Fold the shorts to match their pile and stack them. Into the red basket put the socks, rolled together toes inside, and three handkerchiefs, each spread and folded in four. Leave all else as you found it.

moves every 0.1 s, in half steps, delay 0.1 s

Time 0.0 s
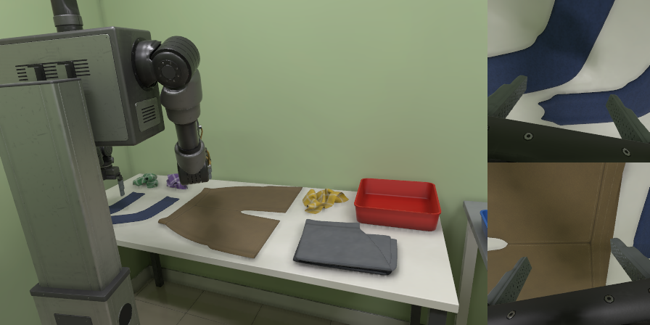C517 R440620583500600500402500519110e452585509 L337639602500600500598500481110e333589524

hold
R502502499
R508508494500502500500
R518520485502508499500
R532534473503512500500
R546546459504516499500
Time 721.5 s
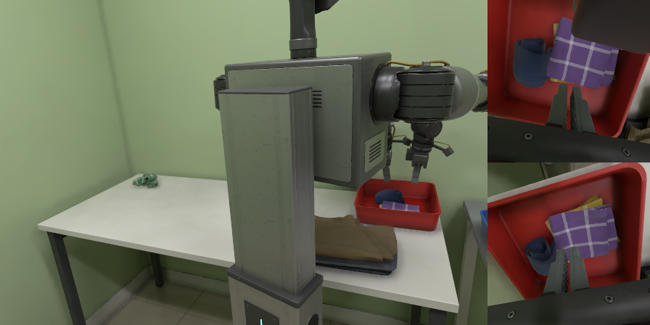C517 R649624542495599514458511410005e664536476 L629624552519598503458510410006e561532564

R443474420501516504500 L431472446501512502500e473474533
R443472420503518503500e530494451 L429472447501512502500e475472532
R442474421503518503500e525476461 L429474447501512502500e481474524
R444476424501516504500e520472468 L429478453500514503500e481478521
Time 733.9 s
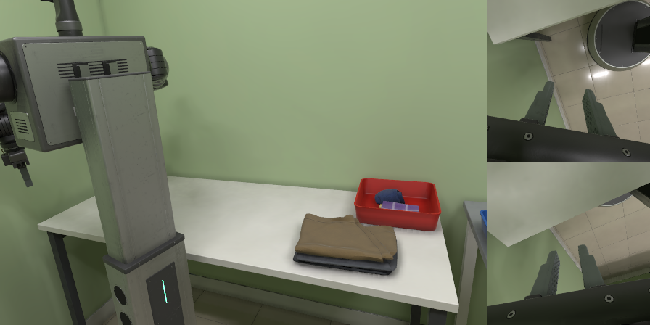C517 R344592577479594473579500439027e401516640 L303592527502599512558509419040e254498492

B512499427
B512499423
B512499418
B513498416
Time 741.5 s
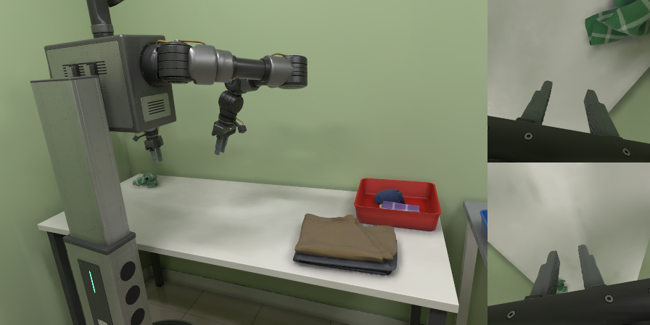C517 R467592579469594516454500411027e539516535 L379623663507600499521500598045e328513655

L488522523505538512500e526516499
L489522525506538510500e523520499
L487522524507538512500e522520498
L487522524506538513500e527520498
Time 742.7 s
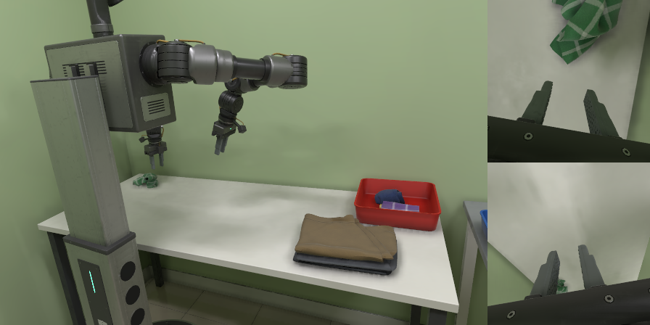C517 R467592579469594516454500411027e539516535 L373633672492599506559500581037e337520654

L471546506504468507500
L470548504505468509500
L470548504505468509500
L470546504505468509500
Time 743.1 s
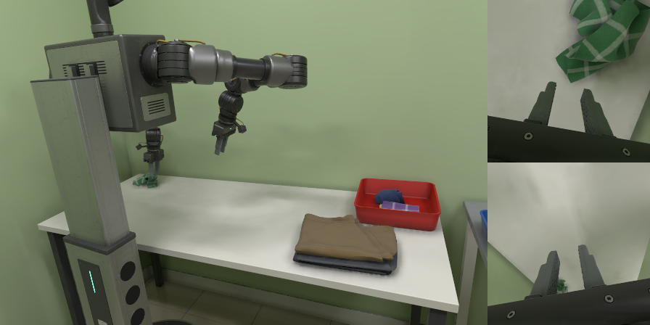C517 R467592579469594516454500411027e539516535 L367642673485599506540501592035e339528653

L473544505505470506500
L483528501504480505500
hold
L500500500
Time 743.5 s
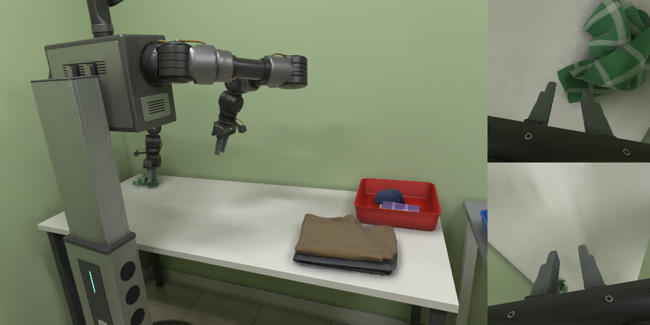C517 R467592579469594516454500411027e539516535 L363649673480598505524500597035e341536650

hold
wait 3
L500500503
hold
hold
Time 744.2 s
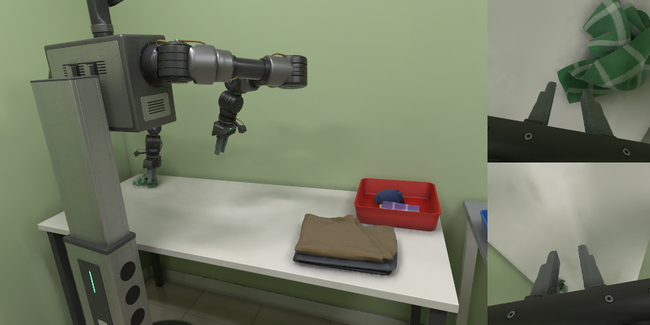C517 R467592579469594516454500411027e539516535 L363649674480598505524500597035e342536650

hold
L496516501
L491532502
L487542503
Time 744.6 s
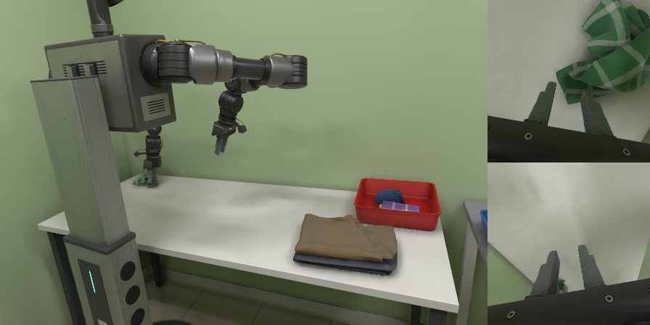C517 R467592579469594516454500411027e539516535 L362652674480598505524500597035e342538649

L490540506
L493526504
L498510501
hold
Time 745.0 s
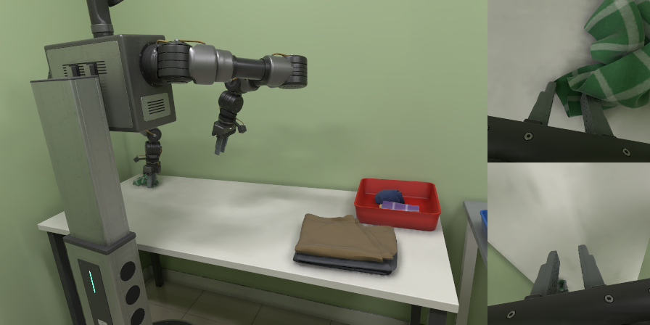C517 R467592579469594516454500411027e539516535 L361658675480598505524500597035e344542647

hold
hold
hold
L501500507500500500488
L502500512
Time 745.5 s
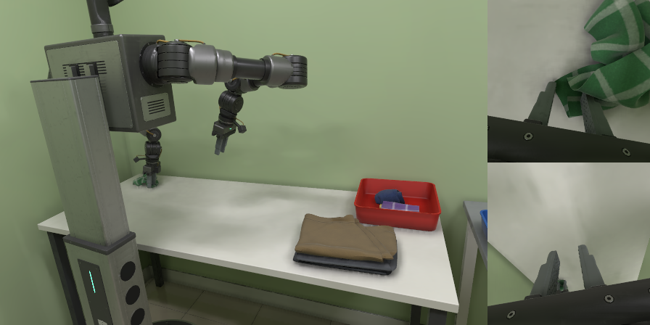C517 R467592579469594516454500411027e539516535 L361658675480598505524500597035e344542647

hold
hold
hold
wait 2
L502500506500500500489
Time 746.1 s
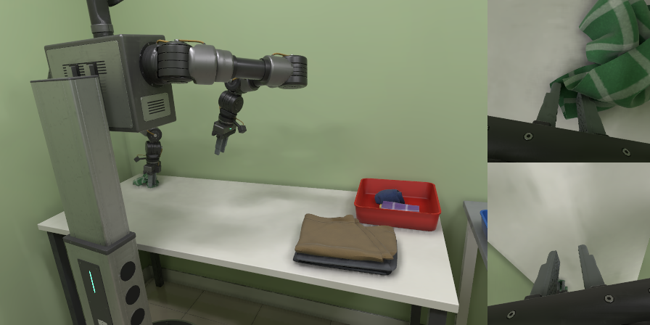C517 R467592579469594516454500411027e539516535 L361658676480598505524500597023e345542647

L503500510
L502500509
L501498504500500500497
hold
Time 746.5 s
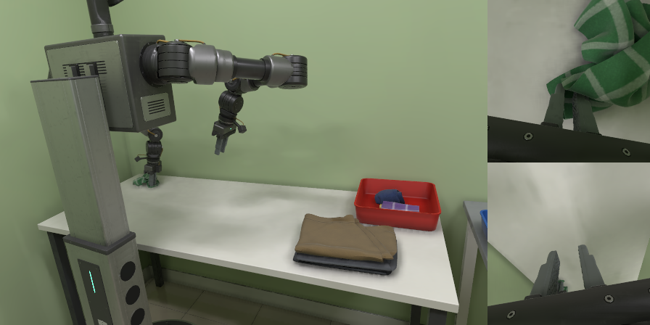C517 R467592579469594516454500411027e539516535 L361658677480598505524500597009e346543646

L500500500500500500503
hold
hold
hold
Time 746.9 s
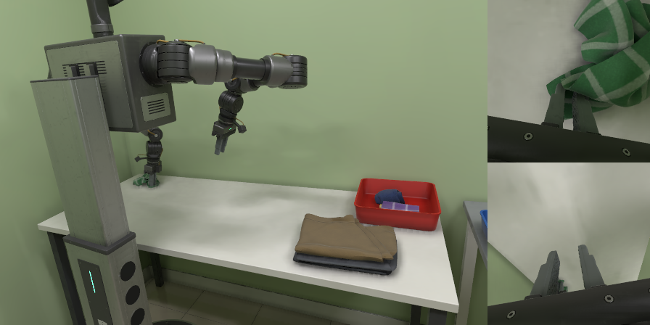C517 R467592579469594516454500411027e539516535 L361658677480598505524500597012e347543646

hold
L501498504500500500494
L502496509500500500494
L502498509500500500495
hold
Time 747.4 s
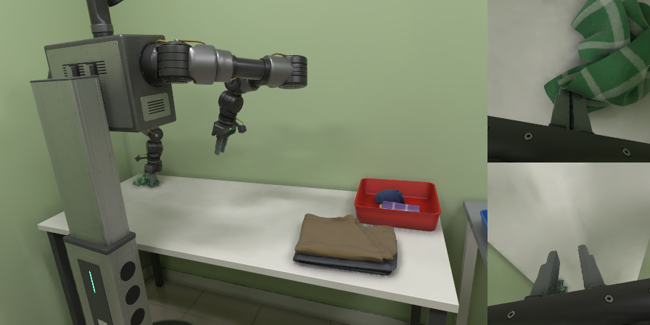C517 R467592579469594516454500411027e539516535 L362658679480598505524500597000e348543646

hold
hold
L499498493500500500538
L498498488
L496498485
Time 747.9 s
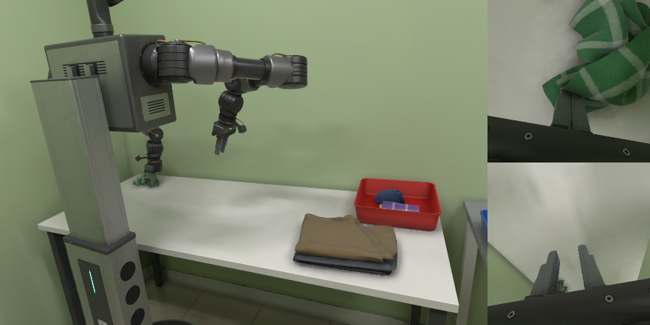C517 R467592579469594516454500411027e539516535 L362658678480598505524500597003e347543646

L496500485
L496500485
L497498487501500502500
L489496496505504512500
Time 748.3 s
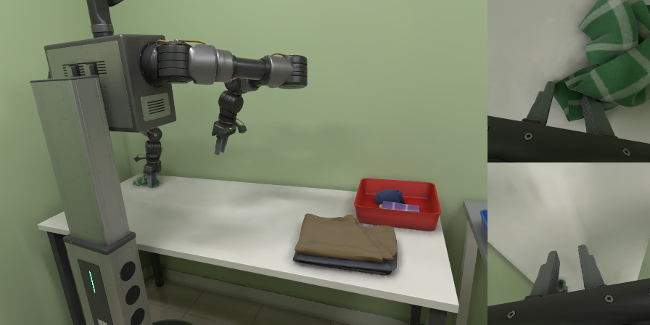C517 R467592579469594516454500411027e539516535 L361658676480598505524500597038e345542647

L484494503508510525500
L482492510509512532500e554520483
L485490510509512532500e554524481
L487492506506508523500
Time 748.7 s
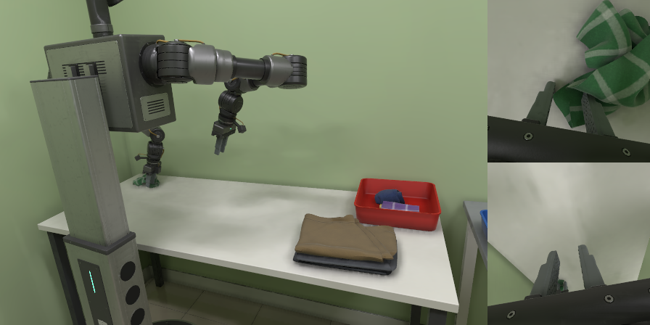C517 R467592579469594516454500411027e539516535 L358656676467594510529499596038e350543646

hold
hold
hold
hold
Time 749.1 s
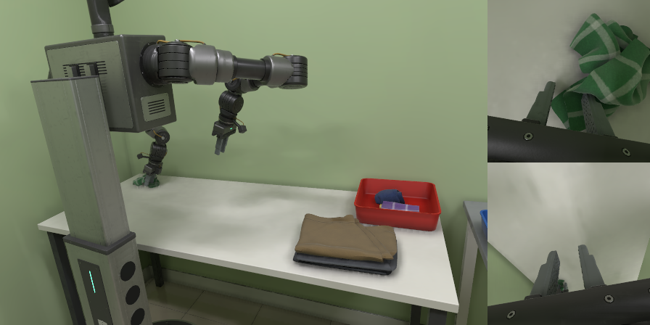C517 R467592579469594516454500411027e539516535 L357655677458590514532500595038e355546644

L503502503500500500486
L504502507
hold
hold
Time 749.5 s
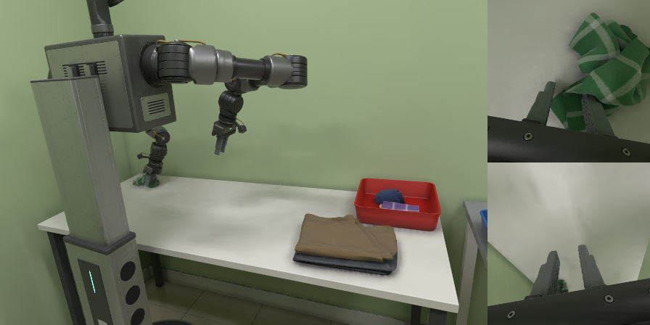C517 R468592579469594516454500411027e539516535 L357656678458590514532500595030e356546643

hold
hold
hold
L503502503500500500488
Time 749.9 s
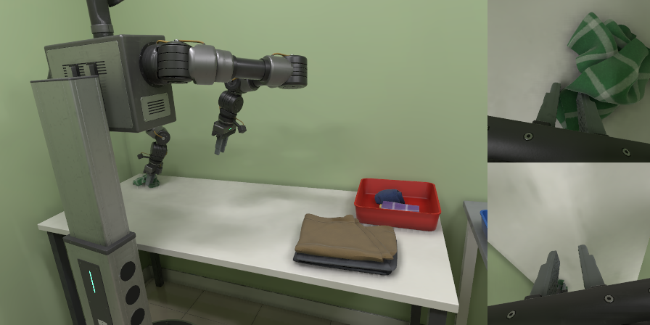C517 R467592579469594516454500411027e539516535 L357656678458590514532500595024e356546643

L502502506
hold
L501500502
hold
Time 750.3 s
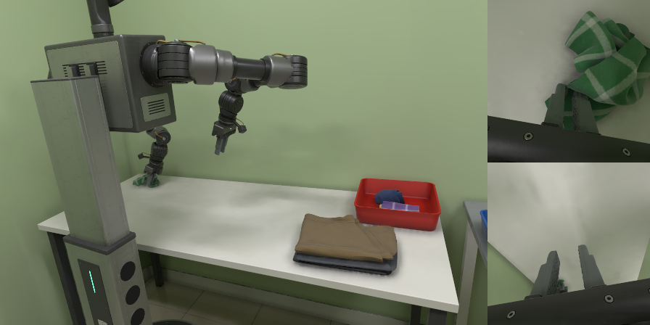C517 R467592579469594516454500411027e539516535 L357656678458590514532500595012e357547643

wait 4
L500500503500500500494
L501500504500500500494
L501502504500500500494
hold
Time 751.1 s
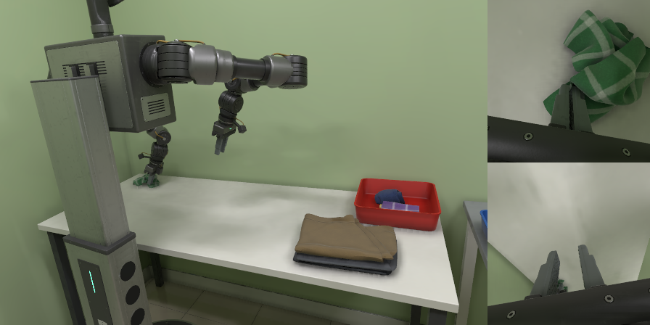C517 R467592579469594516454500411027e539516535 L358656679458590514532500595002e358547642

hold
hold
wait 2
R497502503506500510500 L505466493498500494500
R494504508510500521500 L508434488495500488500
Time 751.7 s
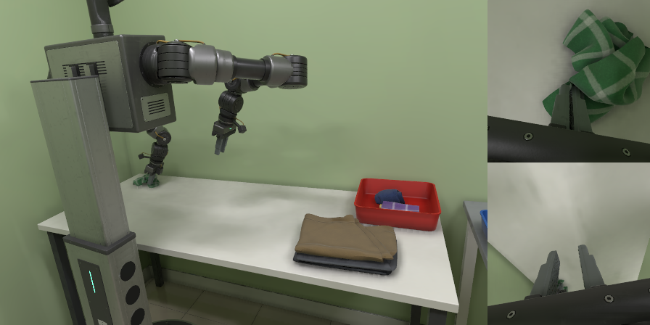C517 R467592579469594516454500411027e539516535 L358656679459590514532500595002e358547642

R495504509513500525500 L511412485496500485500e418420548
R493502511515500527500 L512414480496500485500
R493502511515500527500 L519416476495502488500
R492502515515500527500 L525422468494504490500
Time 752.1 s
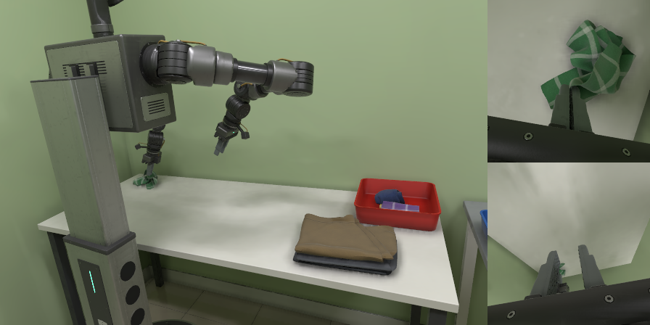C517 R466593581453585523455500411027e541521524 L360640676467594512532499595002e344534650

R492502515515502527500 L532426463494504490500
R493502516515502527500 L530426464495504491500
R490502516515502527500 L530428464495504491500
R490502516513502525500 L530428461495504491500e492440512
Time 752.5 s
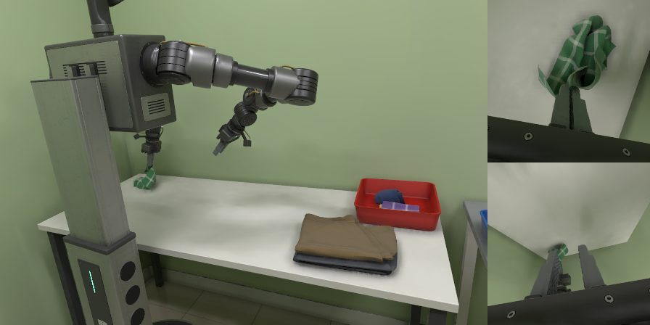C517 R464594584439573531454500411027e542527515 L366625669474596510536500593002e337523654

R489500515513502525500 L530426461495504491500e496434511
R492500515513502525500 L532426463495506491500e503424510
R492502515513502525500 L533432459495506491500e508438506
R490502513514502522500 L538440455496504493500e511452504
